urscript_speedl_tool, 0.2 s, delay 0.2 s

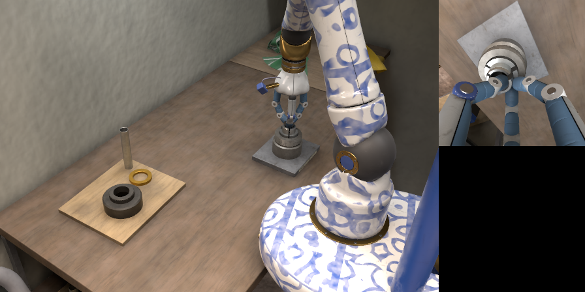R 190 713 1073, 2 100 -5, 6 4 100, 5, tips 0 -13 147, 7 5 146, -8 5 146. Base. Camera 817, 0 60 80, 100 -1 0

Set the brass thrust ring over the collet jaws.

speedl(in_tool([0.167, -0.066, -0.057, -0.44, 0.16, -0.39]), a=5)
rq_move(210)
set_thumb([0.000, -0.042, -0.003])
set_index([0.049, 0.026, -0.001])
set_middle([-0.042, 0.026, -0.001])
set_base([0.000, 0.000, 0.00])
